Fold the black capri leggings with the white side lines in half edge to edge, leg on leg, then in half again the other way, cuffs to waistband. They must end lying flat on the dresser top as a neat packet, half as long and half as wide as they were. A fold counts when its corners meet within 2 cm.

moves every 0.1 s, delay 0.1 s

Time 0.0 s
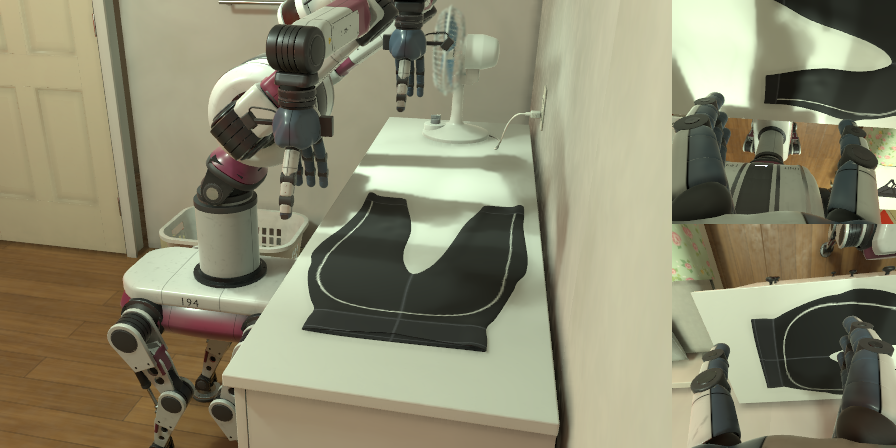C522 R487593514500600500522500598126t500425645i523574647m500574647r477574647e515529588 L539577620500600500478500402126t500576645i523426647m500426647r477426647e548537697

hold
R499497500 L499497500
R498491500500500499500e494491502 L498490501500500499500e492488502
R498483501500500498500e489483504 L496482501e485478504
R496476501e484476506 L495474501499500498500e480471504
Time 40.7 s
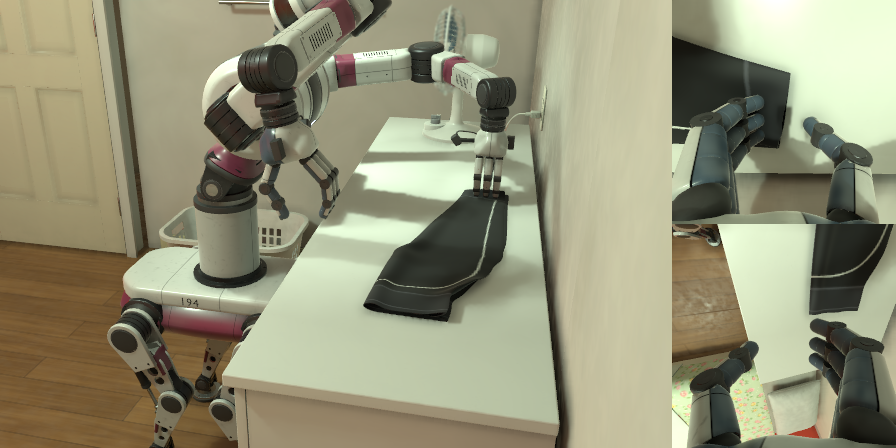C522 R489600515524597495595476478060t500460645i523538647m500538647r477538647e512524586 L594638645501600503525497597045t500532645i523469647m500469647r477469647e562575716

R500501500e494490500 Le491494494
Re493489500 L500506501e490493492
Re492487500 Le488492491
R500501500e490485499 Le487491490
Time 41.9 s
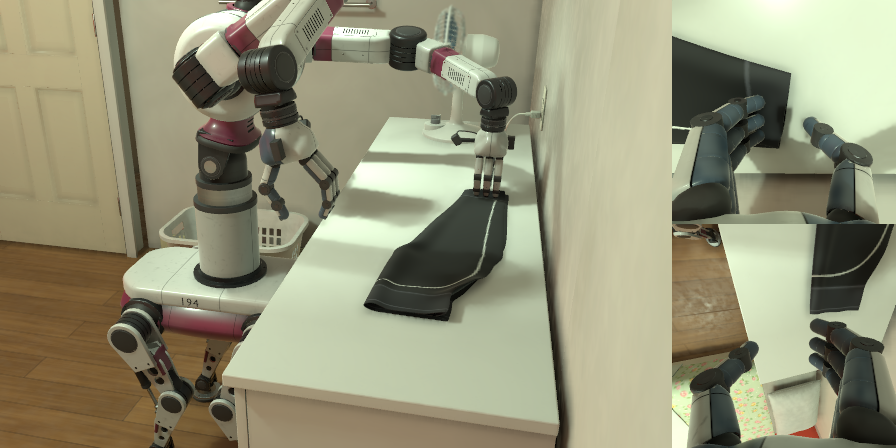C522 R489600515523597496595476478060t500460645i523538647m500538647r477538647e502508584 L594638645500600503525497597045t500532645i523470646m500469646r477469647e547564705

Re498496500 Li500500501m500500501e496498497
Lm500499501
Li500500501
hold
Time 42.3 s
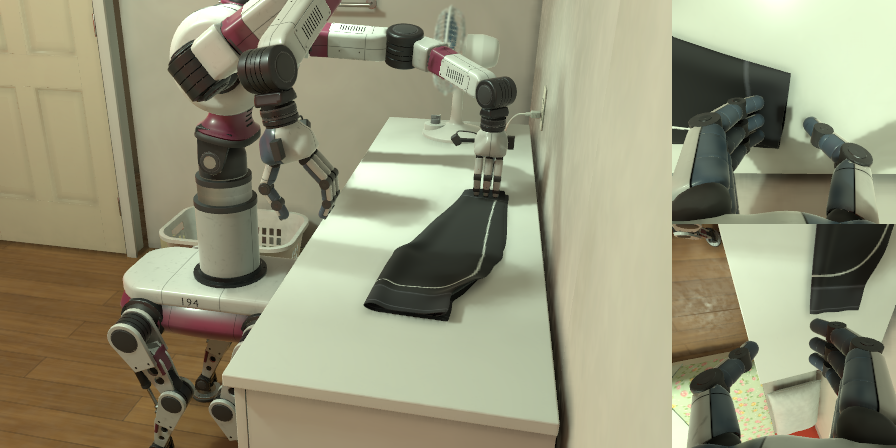C522 R489600515523597495595476478060t500460645i523538647m500538647r477538647e501507584 L594638645501600503525497597045t500532645i523469646m500469646r477469646e545562704

R500499500
hold
L499504508501499499500
L498505525501496499500m500499500
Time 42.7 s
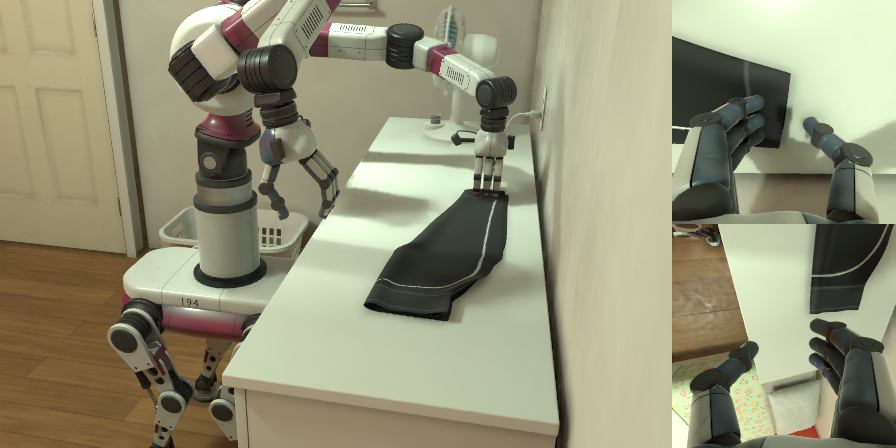C522 R489600515524597495595476478060t500460645i523538647m500538647r477538647e501506584 L594638645501600503525497597045t500532645i523469646m500469647r477469646e545562704

L496505541501494500500
L494505547501493500500e500498544
L492505546502493500500e497499544
L491505545502494500500m500501500e495498542
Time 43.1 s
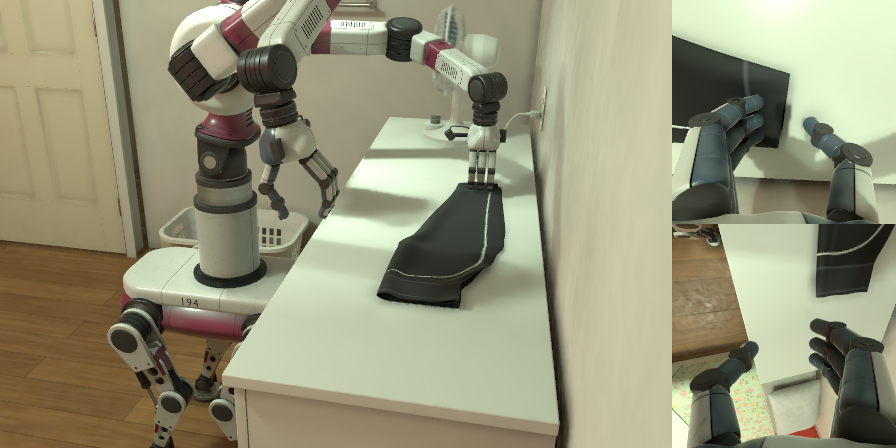C522 R489600515524597496595476478060t500460645i523538647m500538647r477538647e501506584 L592638660502600503516497599046t500532645i523468646m500468646r477468647e545560718

L490505544502494501500r500501500e493496541
L488505544502493501500e491496540
L486504544502493501500e489497539
L485504543502494501500e487497538
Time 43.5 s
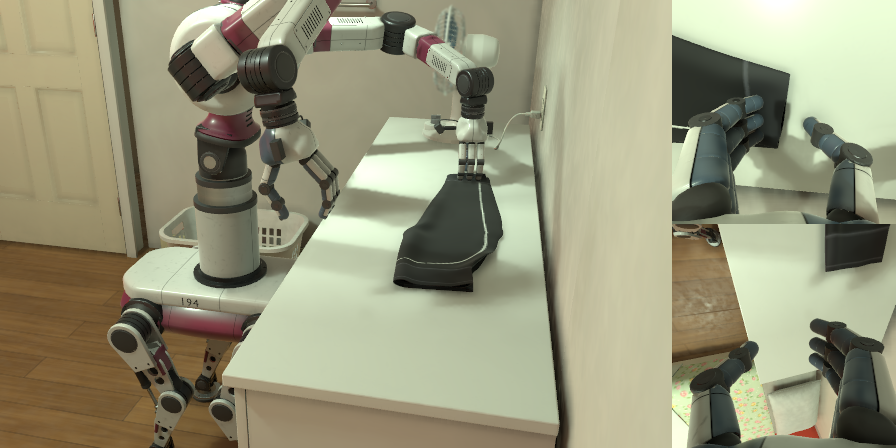C522 R489600515524597496595476478060t500460645i523538647m500538647r477538647e501506584 L587638678501600503507497600046t500532645i523468646m500468646r477468647e542558736

L484504542501494501500i500501501m500501501r500502500e486498537
L483504541501493500500e484498536
L481504541502493500500i500502501e482498535
L479504541502493501500e480499534
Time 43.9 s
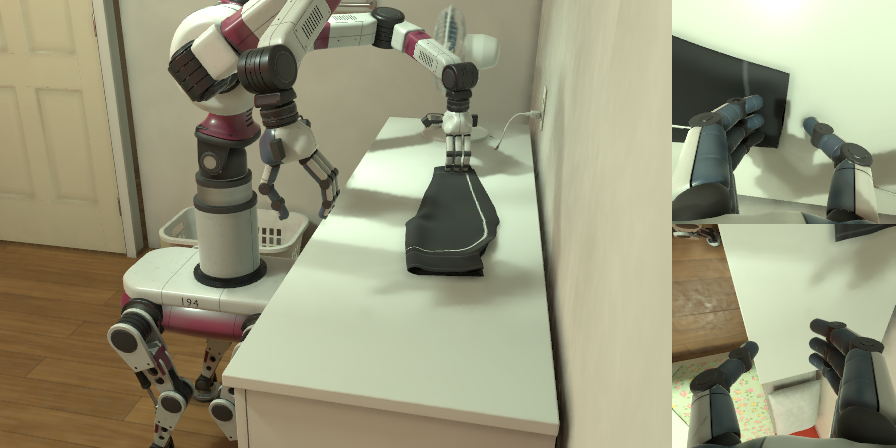C522 R489600515524597496595476478060t500460645i523538647m500538647r477538647e501506584 L580638694501600503498497600046t500532645i523468647m500468647r477469647e536557753

L479504540502493501500i500502500m500501500
L477504538502494501500m500501500
L475504538501494501500
L474504537501493501500
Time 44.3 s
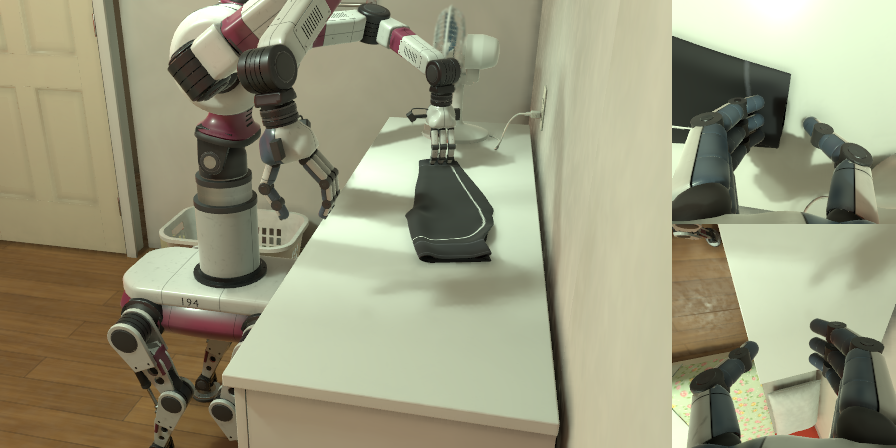C522 R489600515524597496595476478060t500460645i523538647m500538647r477538647e501506584 L571638710501600503488497599045t500532645i523469647m500469647r477469647e526556767

L473504537501493501500
L472504536502494501500
L470504535502494501500
L468504534501493501500
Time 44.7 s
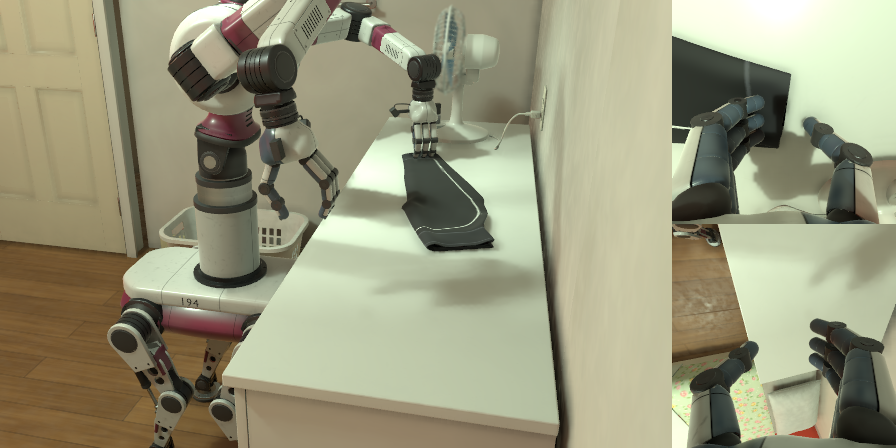C522 R489600515524597496595476478060t500460645i523538647m500538647r477538647e501506584 L560638725500600503479497598045t500532645i523470647m500469647r477469647e513556780

L467504535501493501500
L466503534502493501500i500501500
L465503533502494501500i500500499
L463504532501494501500i500500499
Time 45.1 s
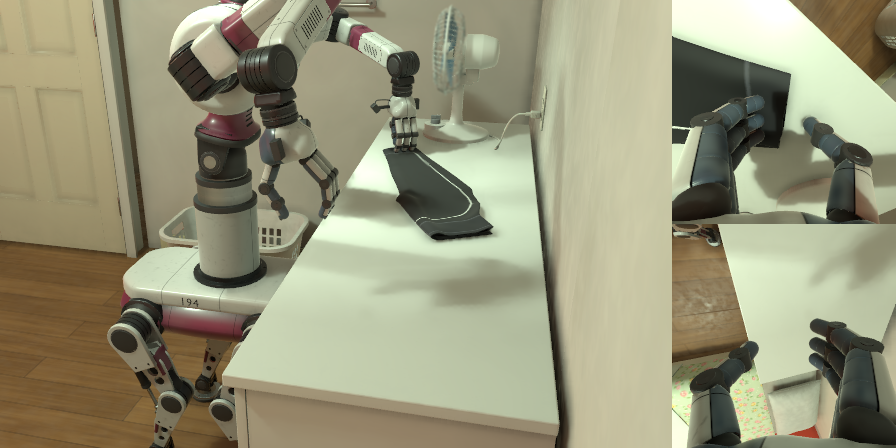C522 R489600515524597496595476478060t500460645i523538647m500538647r477538647e501506584 L546638738500600503470497595045t500532645i523470647m500469647r477469647e495558791

L462504532499493500500i500499500
Re500500501 L460506532492493497500i500500501e426510515
L461508530487494495500e415509509
L467508525485495494500
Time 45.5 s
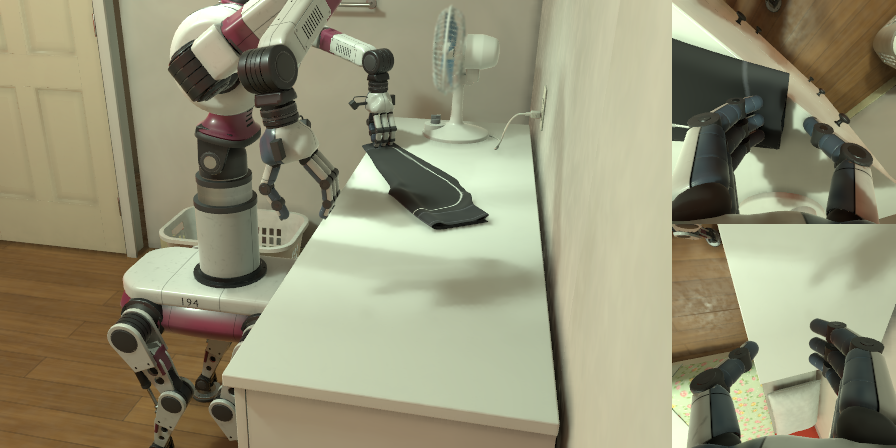C522 R489600515523597496595476478060t500460645i523538647m500538647r477538647e501506584 L530639751504600494461507592045t500532645i523468646m500469647r477469647e469563798

L478509516484497494500m500501500
L489509509484499494500i500502500
L496508504484500493500t500499500
L499508501484500493500t500495499i500503500m500504500r500503500
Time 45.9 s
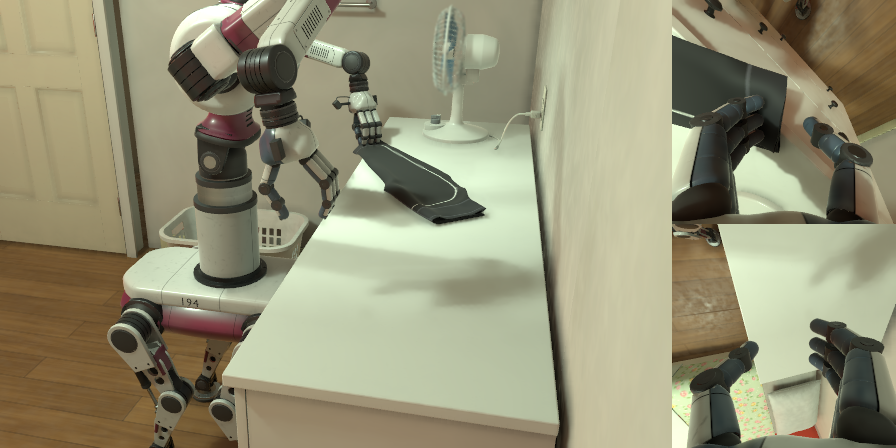C522 R489600515524597496595476478060t500460645i523538647m500538647r477538647e500506584 L523641755514595471460532586046t500532645i523469647m500468647r477468647e442566797

L501507499484500493500t500495500i500506500m500505500r500505500
L501505498485500493500i500505500m500505500
L501504497487500494500t500495500i500506500m500505500r500505500
L502503497489500495500m500505500r500505500
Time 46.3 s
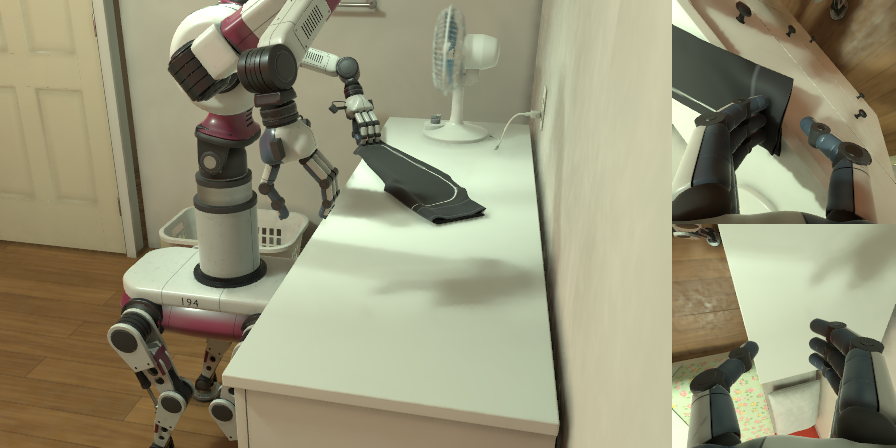C522 R489600515524597495595476478060t500460645i523538647m500538647r477538647e500506584 L523643755524584451465555576039t500528645i523474647m500471647r477472646e434571794

L502501498493500497500t500495500i500506500m500505500r500505500
L501500498t500495500m500505500r500505500
L501500498499500500500t500495500i500506500m500505500r500505500
L501499498t500495500m500506500r500505500
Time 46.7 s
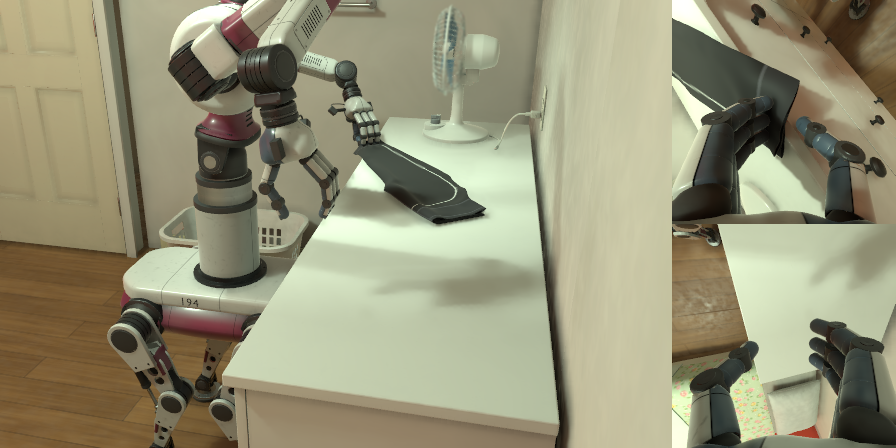C522 R489600515524597495595476478060t500460645i523538647m500538647r477538647e500506584 L523642753527578444467562571029t500523645i523479647m500476647r477477646e431574793

L501499498t500495500i500506500m500505500r500505500
L501498497502500501500t500495500m500506500r500505500
L501497497503500501500t500495500i500506500m500506500r500505500
L502495497505500502500t500495500m500506500r500505500
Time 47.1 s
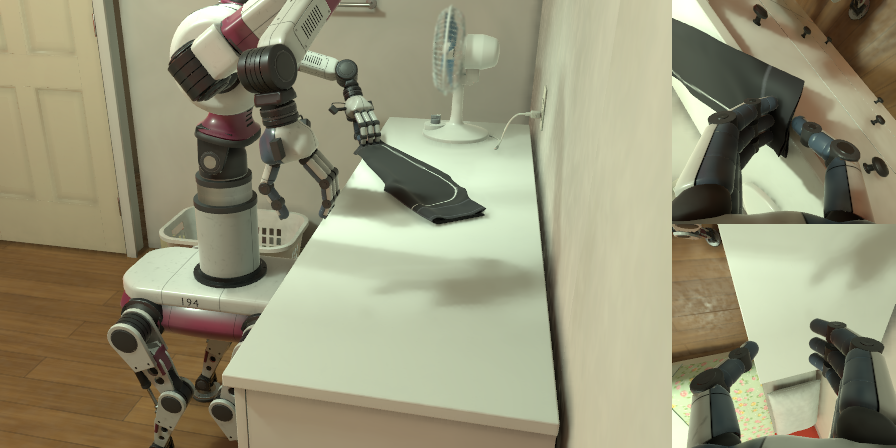C522 R489600515524597495595476478060t500460645i523538647m500538647r477538647e500506584 L524641753527579445467561572019t500518645i523485647m500481647r477481647e432574793

L502494497507500503500t500495500i500506500m500506500r500505500
L502495497507499504500t500495500i500506499m500507499r500505500
L501495497507499503500t500495500i500506499m500507499r500505500
L501496498507500503500t500495500i500506500m500507499r500505500
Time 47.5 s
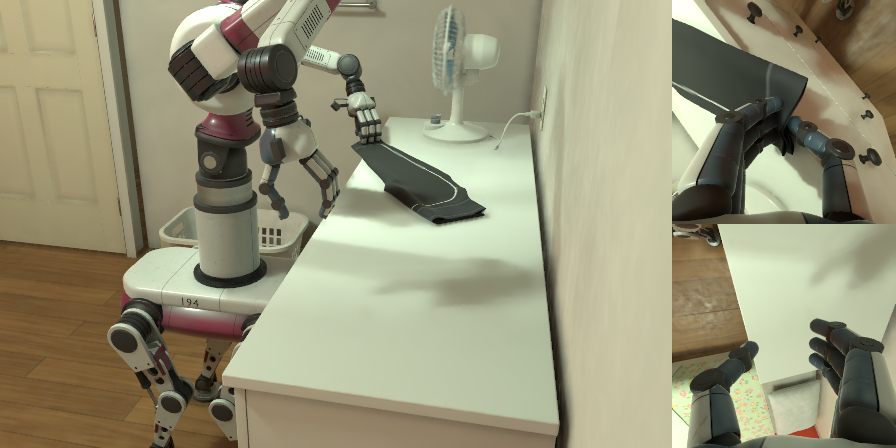C522 R489600515524597495595476478060t500460645i523538647m500538647r477538647e500506584 L525639751523585453463553577008t500513645i523491647m500487647r477487647e435570795

L501498499506500503500t500495500i500505500r500505500
L500500499504500502500t500494500i500505500m500507499r500505500
L500500500502500501500t500494500i500506500m500507499r500506500
L500500500501500501500t500498499m500503499r500506500
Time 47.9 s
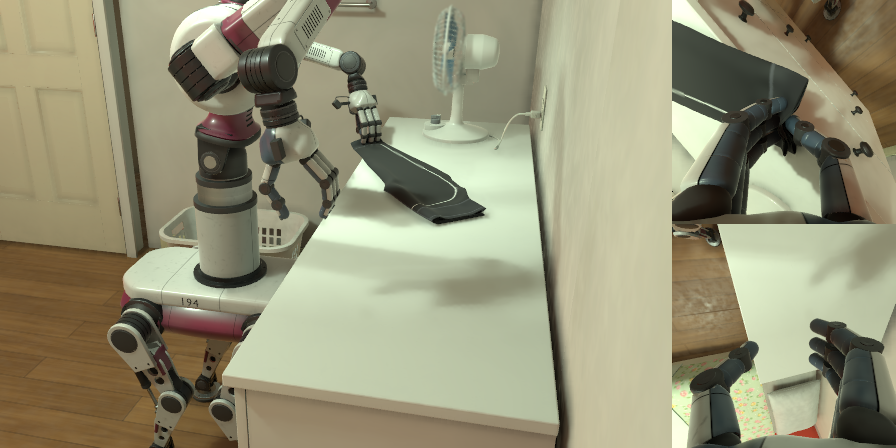C522 R489600515524597495595476478060t500460645i523538647m500538647r477538647e500506584 L525638751521589459462546580004t500510646i523495647m500489648r477491647e438567796

Li500504499r500507499
Lt500495498m500506498r500503499
Lt500489496i500505497m500508497r500505497
Lt500485493i500507496m500510496r500507496
Lt500483492i500508496m500512495r500508496
hold
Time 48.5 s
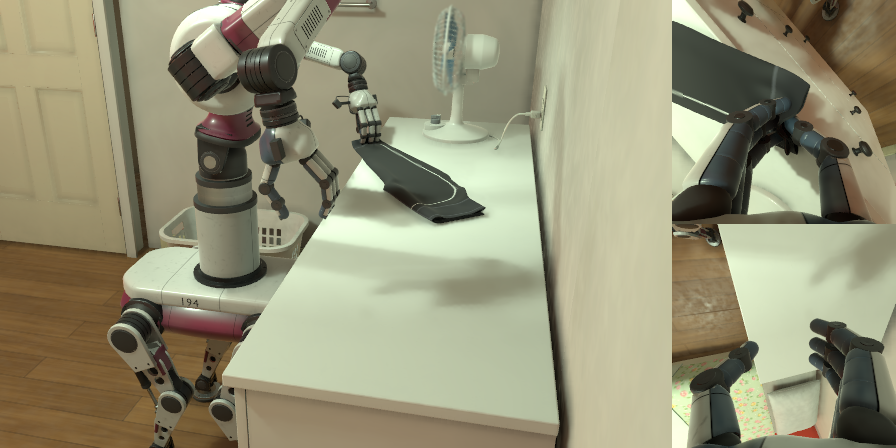C522 R489600515524597495595476478060t500460645i523538647m500538647r477538647e500506584 L525638751520589460462545581003t500509646i523500646m500489648r477495647e439567796

hold
hold
L501491496502501501500
L503479491504501502500
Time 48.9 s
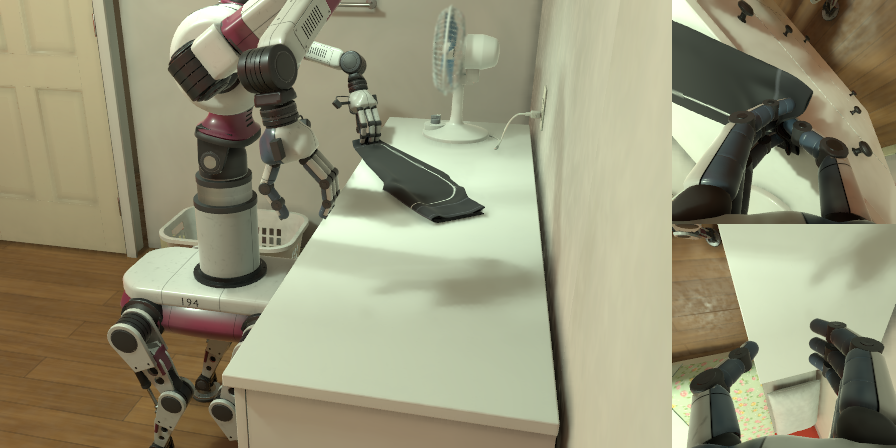C522 R489600515524597495595476478060t500460645i523538647m500538647r477538647e500506584 L525638751520589460462545581002t500508645i523503645m500488648r477496646e439567796

L506469484506501502500
L508464478507501503500e524497505
L509462473507502503500
L510462470507502503500
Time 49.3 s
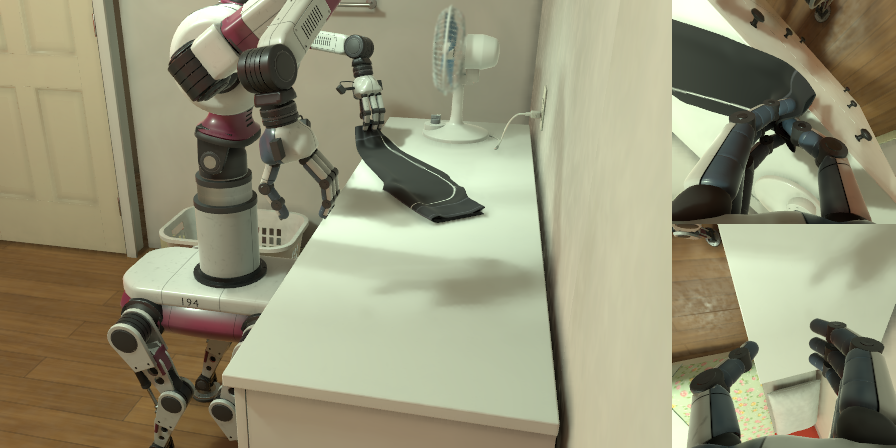C522 R489600515524597495595476478060t500460645i523538647m500538647r477538647e501506584 L527625744516593468462536585002t500507645i523503645m500487648r477499645e445565797

L511464468508502504500
L512465466508502504500
L512467465507502503500
L512469464507501503500
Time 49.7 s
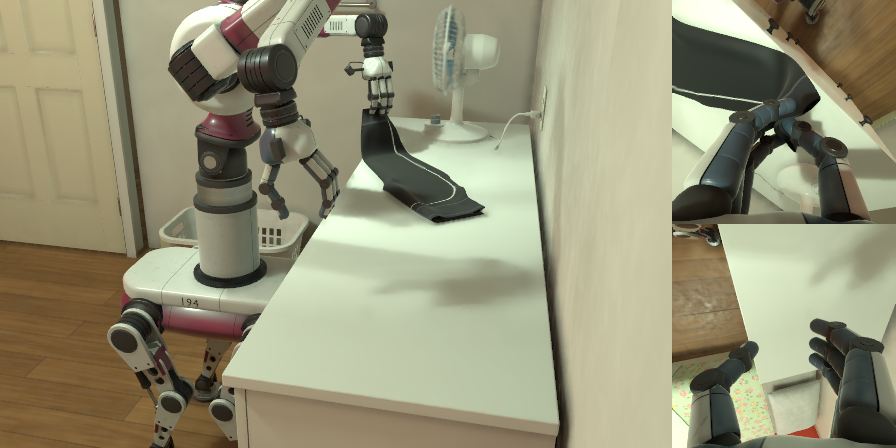C522 R489600515524597495595476478060t500460645i523538647m500538647r477538647e500506584 L532609730510597479463524590002t500507645i523504645m500487648r477499645e466561799

L513472462507501503500
L514474461506501503500
L514477460503501502500
L514480460
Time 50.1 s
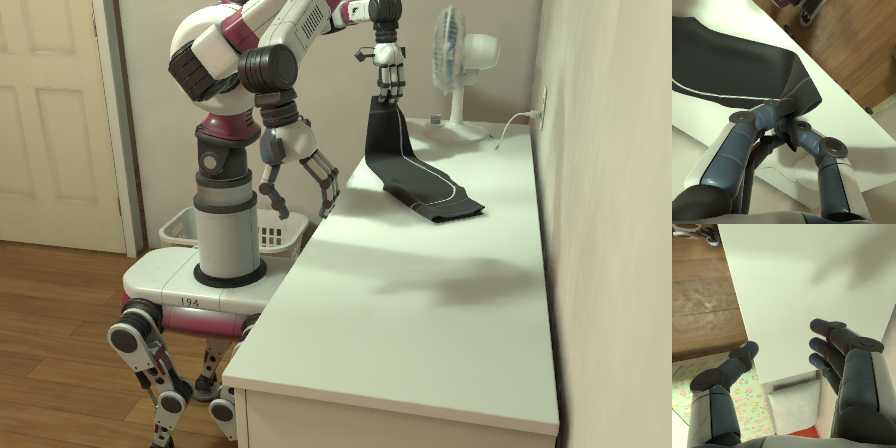C522 R489600515524597495595476478060t500460645i523538647m500538647r477538647e501506584 L538597714506599488463513592002t500507645i523504645m500487648r477499645e494554792

L514483459
L514486458
L515490457
L514493458e534490465
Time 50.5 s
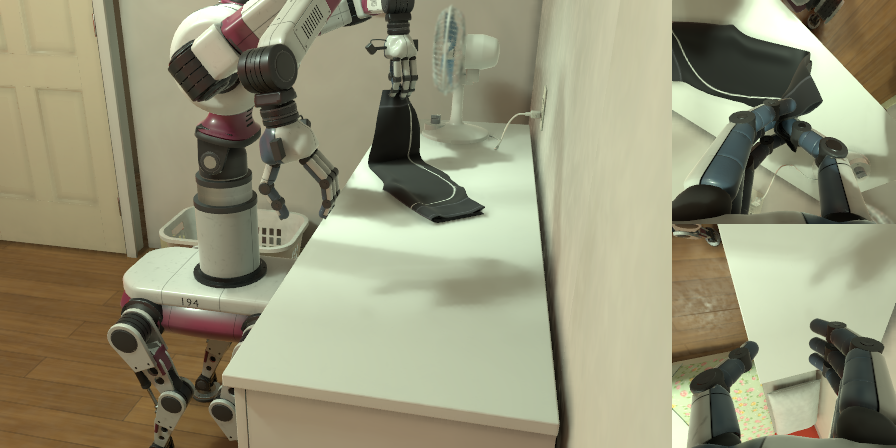C522 R489600515524597495595476478060t500460645i523538647m500538647r477538647e500506584 L544590697505599488463513592002t500507645i523504645m500487648r477499645e512545779

L511496465
L508498475
L505499487
hold
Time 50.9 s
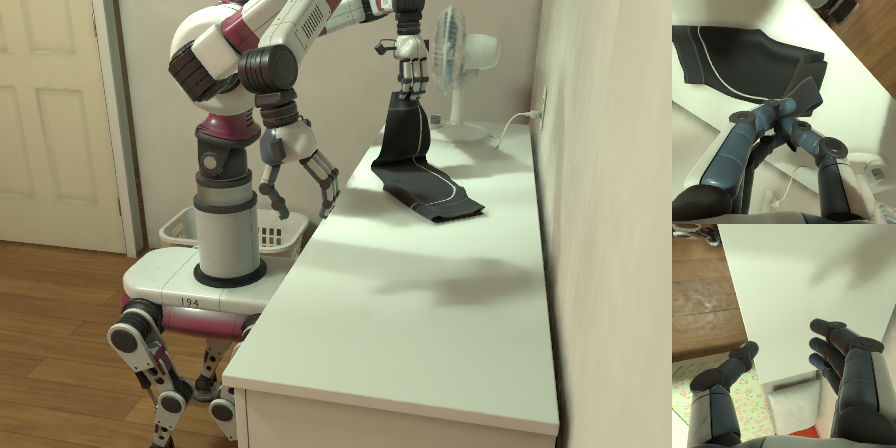C522 R489600515524597495595476478060t500460645i523538647m500538647r477538647e501506584 L548589683505599488463513592002t500507645i523504645m500487648r477499645e524541767

hold
L500500500
hold
hold
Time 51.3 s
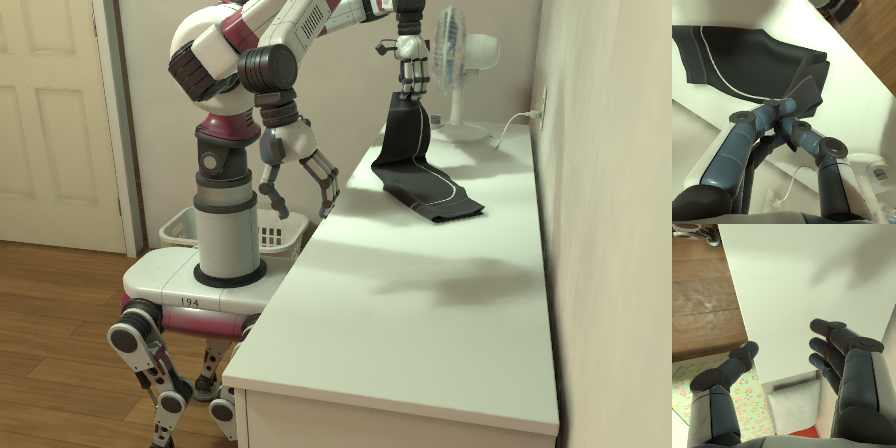C522 R489600515524597495595476478060t500460645i523538647m500538647r477538647e501506584 L549589683506599488463513592002t500507645i523504645m500487648r477499645e525541766

hold
hold
hold
hold
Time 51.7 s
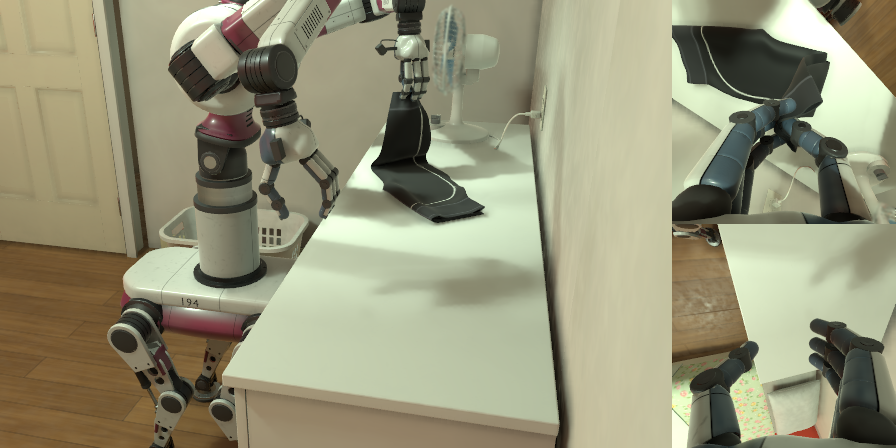C522 R489600515524597495595476478060t500460645i523538647m500538647r477538647e501506584 L549589683506599488463513592002t500507645i523504645m500487648r477499645e525541766

hold
hold
hold
L501500498
L504500488
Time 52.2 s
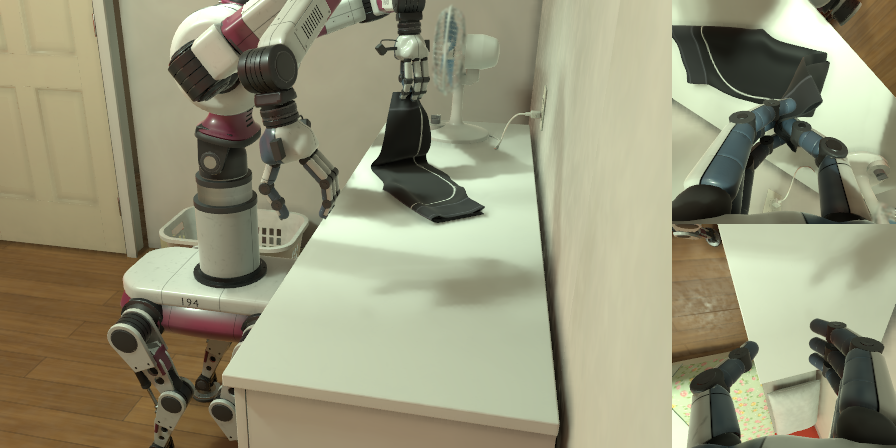C522 R489600515524597495595476478060t500460645i523538647m500538647r477538647e501506584 L549589683506599488463513592002t500507645i523504645m500487648r477499645e525541766

L508501476
L513503463
L515506456e524498459
L516508453e523501456
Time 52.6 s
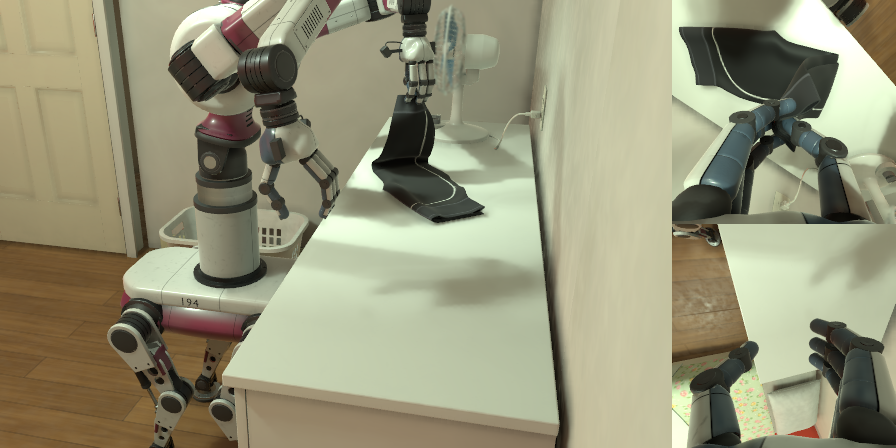C522 R489600515524597495595476478060t500460645i523538647m500538647r477538647e501506584 L552589673505599488463513592002t500507645i523504645m500487648r477499645e531539758

L516510453e520502455
L515512455e516503457
L514514456e514506457
L514517458
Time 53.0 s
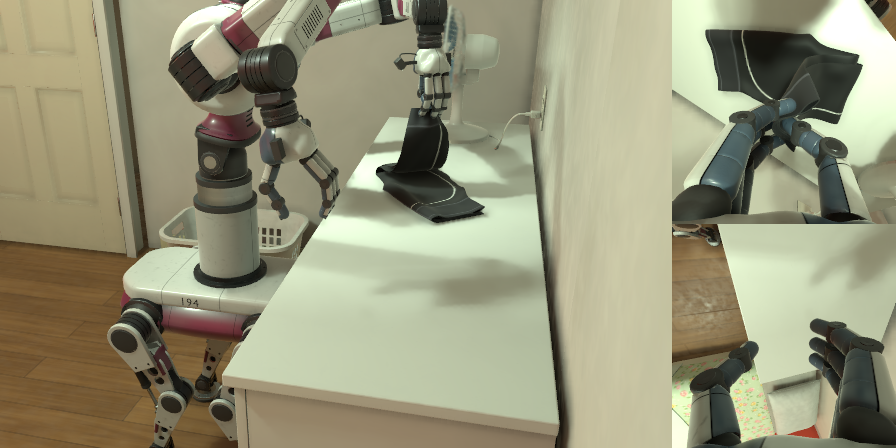C522 R489600515524597495595476478060t500460645i523538647m500538647r477538647e500506584 L559594654505599489463512592002t500507645i523504645m500487648r477499645e540540739

L514520460
L513521463
L512522465
L511525469e504516468
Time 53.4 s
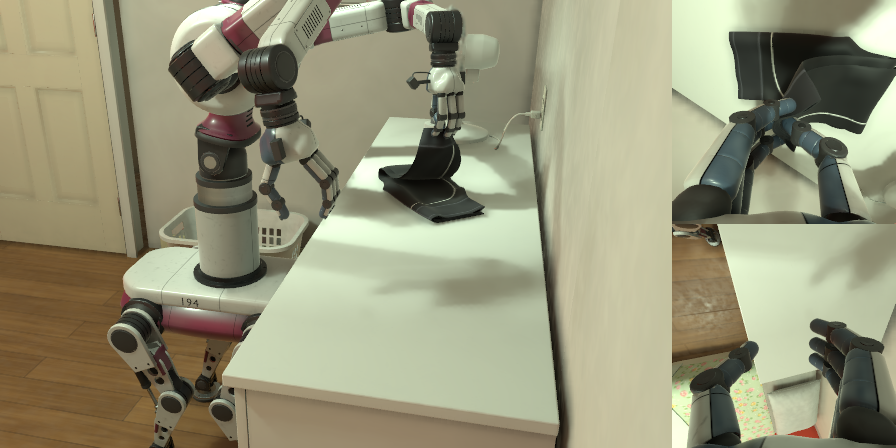C522 R489600515524597495595476478060t500460645i523538647m500538647r477538647e501506584 L565601637505599488463513592002t500507645i523504644m500487648r477499645e544543721

L511527471e502519471
L510528475e501518474
L508529478e500517476
L506530481e499518480
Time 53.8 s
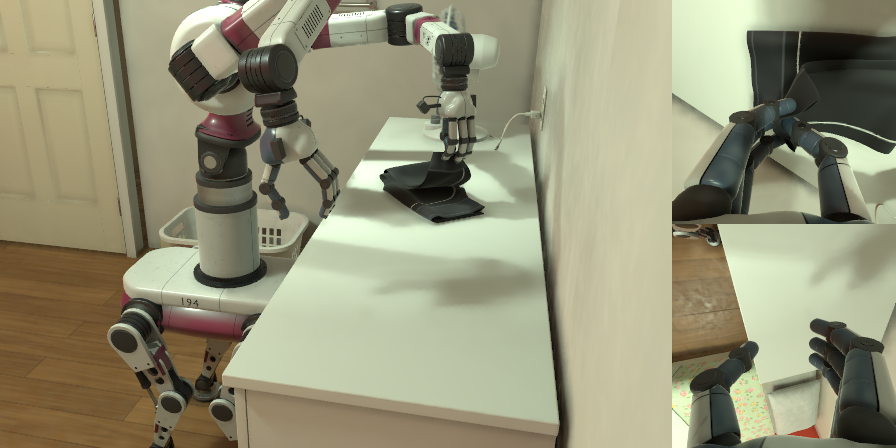C522 R489600515524597495595476478060t500460645i523538647m500538647r477538647e500506584 L570613625505599488463513592002t500507645i523504644m500487648r477499645e545550708

L506531484
L504532489
L503531492
L502526495
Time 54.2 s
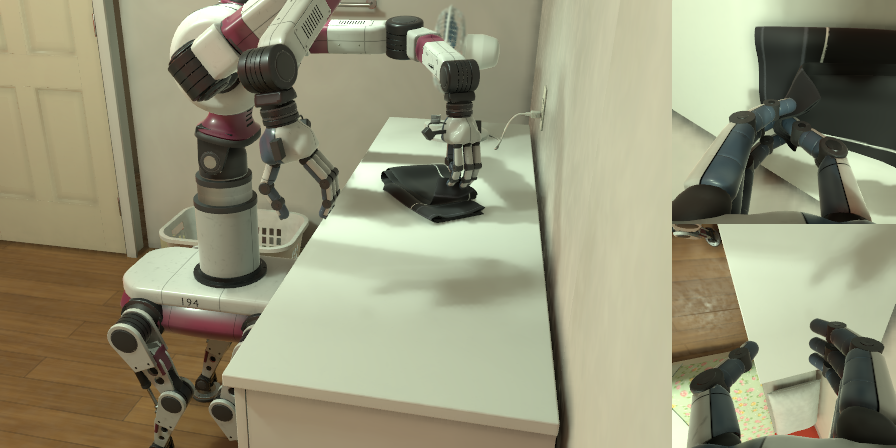C522 R489600515524597495595476478060t500460645i523538647m500538647r477538647e500506584 L572626618505599488463513592002t500507645i523504644m500487648r477499645e544557700

L501519498
L500510500
Le500506501
hold
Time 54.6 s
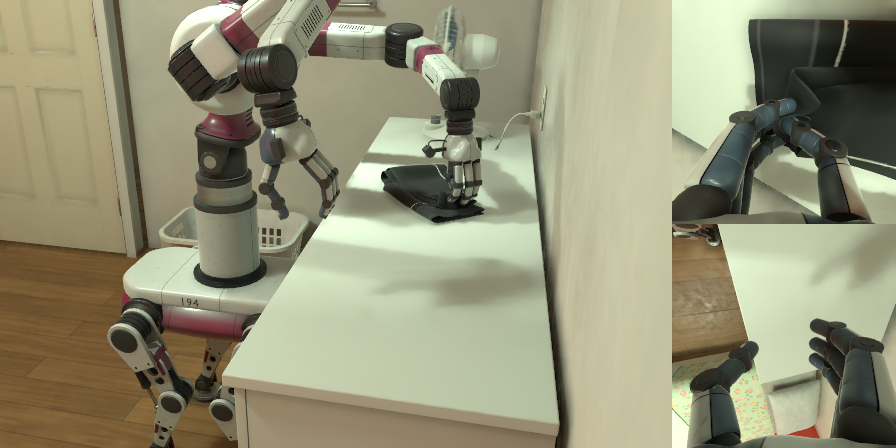C522 R489600515524597495595476478060t500460645i523538647m500538647r477538647e500506584 L573634616506599488463513592002t500506645i523504644m500486649r477500645e544561697

hold
hold
hold
L501500499m500514495
L501499498t500491496i500499500m500512496r500499500
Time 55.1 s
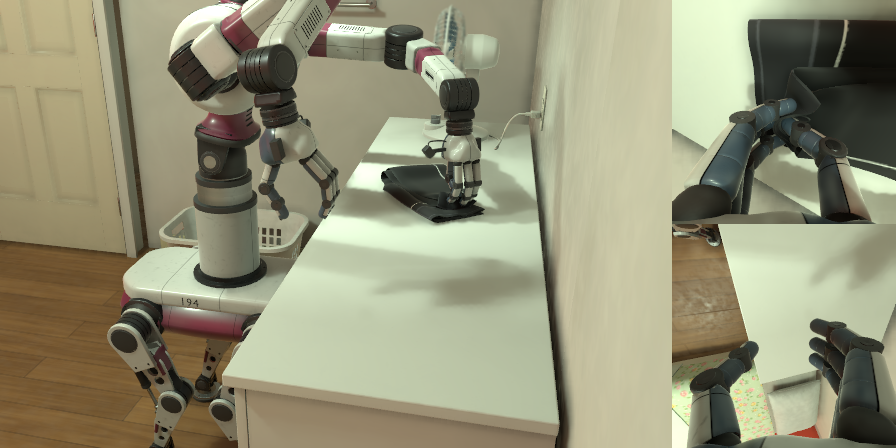C522 R489600515524597495595476478060t500460645i523538647m500538647r477538647e500506584 L573634616506599488463514592002t500506644i523504644m500486649r477500645e544562698

L501499497t500501498i500490501m500505497r500492501
L501499497t500504500i500488502m500505498r500492502
L502499496t500512501i500484502m500497498r500485502
L502499496499500500500t500508501i500487502m500502498r500491502
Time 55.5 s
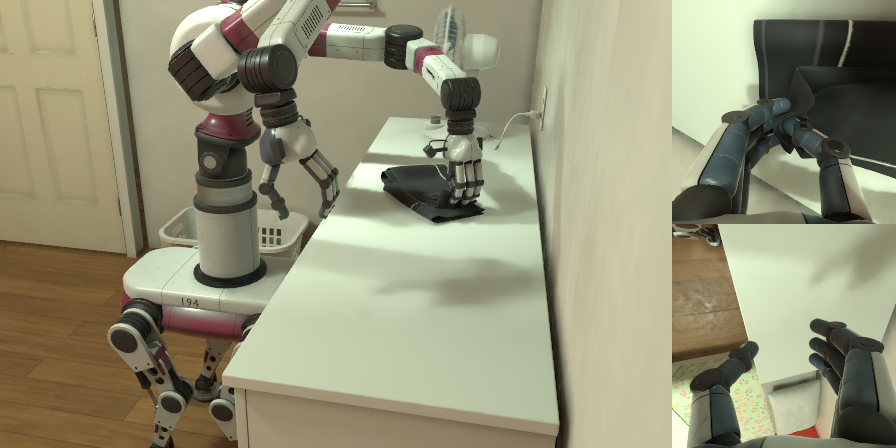C522 R489600515524597495595476478060t500460645i523538647m500538647r477538647e500506584 L573633615506599488463513592005t500509644i523496645m500486648r477494646e544562696

L502499495498500500500t500515500i500486501m500494498r500488501
L503499493497500499500t500506500i500495500m500498499r500497500
L503498491496500498500t500508500i500492500m500492500r500492500
L504498489496500498500t500503500i500496500m500496501r500496500
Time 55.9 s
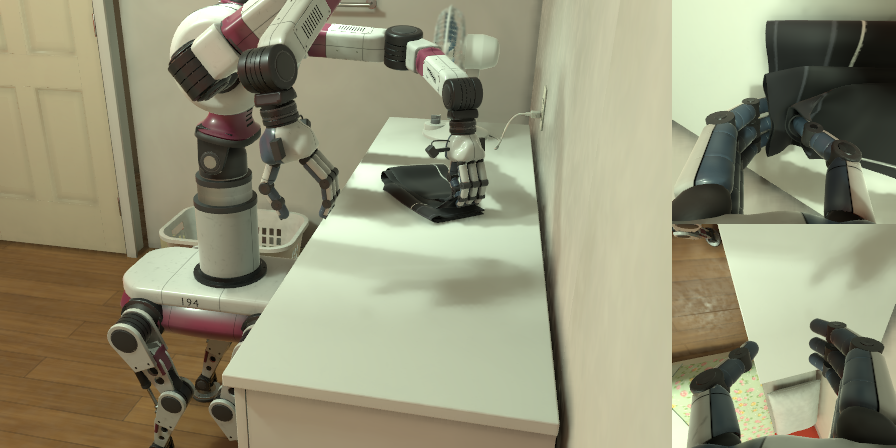C522 R489600515524597495595476478060t500460645i523538647m500538647r477538647e500506584 L574633612507599485463517592019t500520645i523483647m500483646r477483647e544562695

L504498488495500498500t500506500i500493500m500493501r500492500
L505499488494500498500t500503500i500496500m500496500r500496500
L505498488494500498500t500506500i500494500m500493500r500494500
L505498487494500498500t500503500i500497500m500496500r500497500
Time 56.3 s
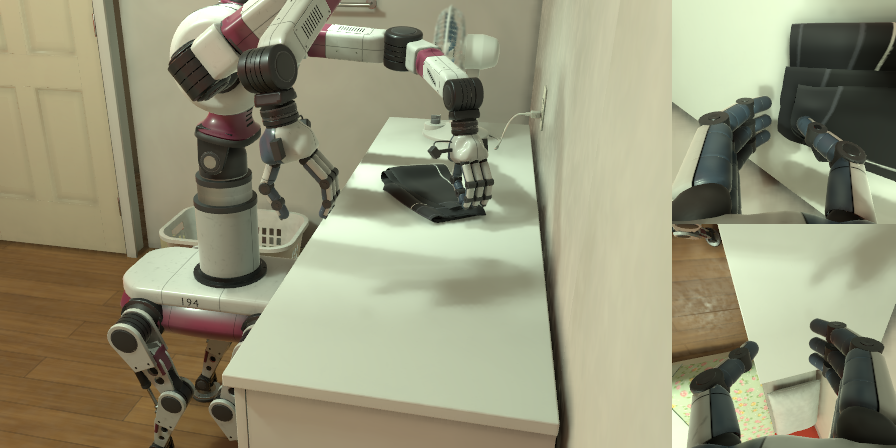C522 R489600515524597495595476478060t500460645i523538647m500538647r477538647e500506584 L576632607510597478464524590030t500525645i523477647m500477647r477476647e543562694

L505498487494500497500t500507500i500494500m500493500r500494500
L505497489494500497500t500504500i500497500m500497500r500497500
L504494491t500507500i500493500m500494500r500493500e500503498
L502491492i500495500
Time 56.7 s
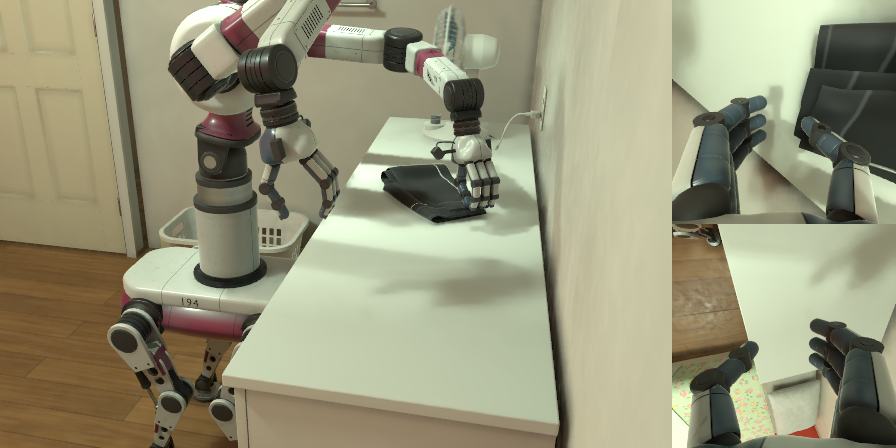C522 R489600515524597495595476478060t500460645i523538647m500538647r477538647e500506584 L578630602513594470465533588041t500530645i523472647m500471647r477471647e543563693

L500483497
L498473503
L491464508
L484461511e503478517
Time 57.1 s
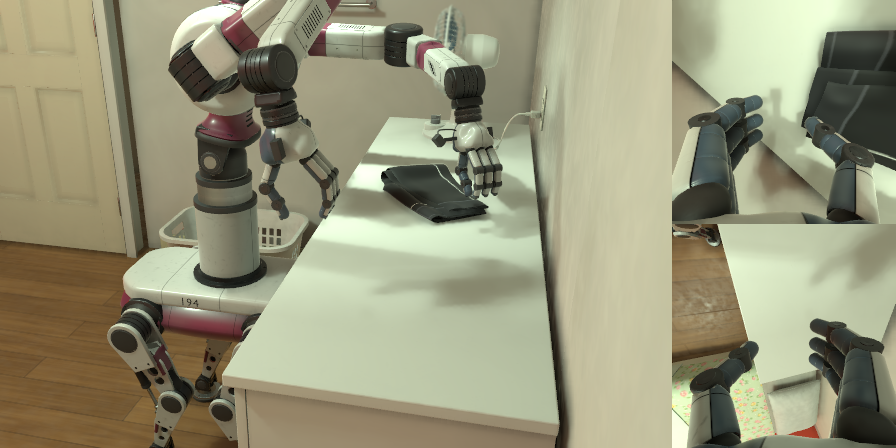C522 R489600515524597495595476478060t500460645i523538647m500538647r477538647e501506584 L578622602513594469465533588049t500534645i523467647m500468647r477467647e543560693

L477461514e503479521
L470465518e503479525
L464471522e502480528
L460477524e501482528
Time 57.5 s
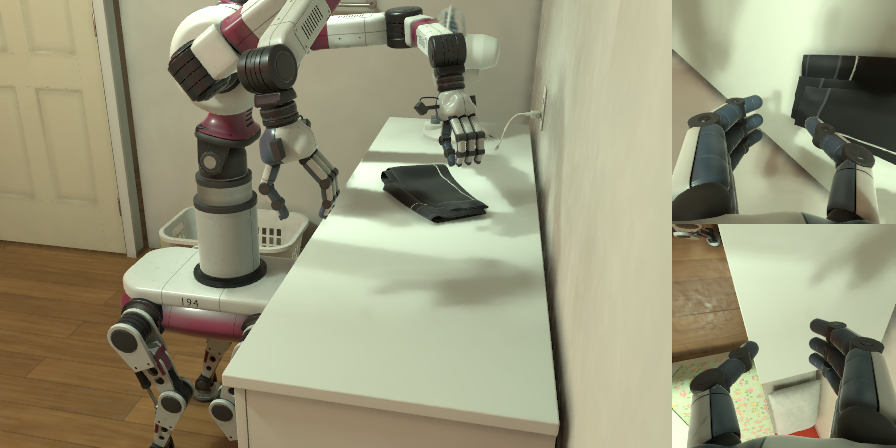C522 R489600515523597496595476478060t500460645i523538647m500538647r477538647e500506584 L567606608514594469465534587049t500535645i523467647m500468647r477467647e545550703

L459483525e500486526
L462489523e499489522
L471494517e498492516
L480497512e499496509
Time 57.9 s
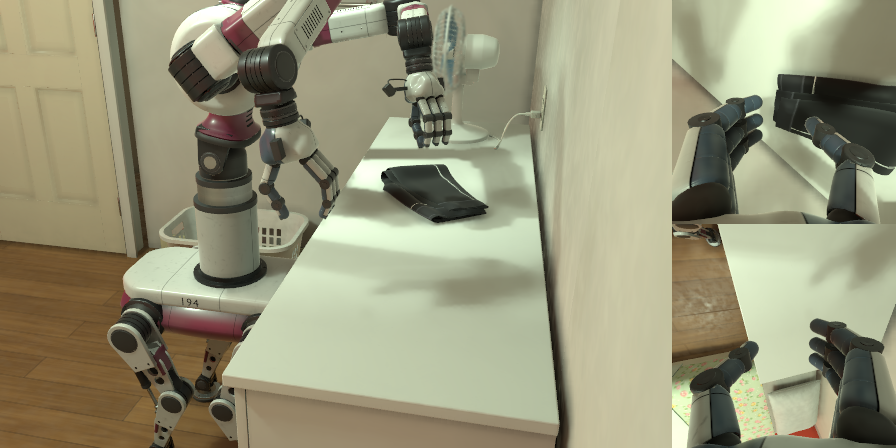C522 R489600515523597495595476478060t500460645i523538647m500538647r477538647e501506584 L551599617514594469465534587049t500535645i523467647m500468647r477467647e544544714

L490499506
hold
hold
hold
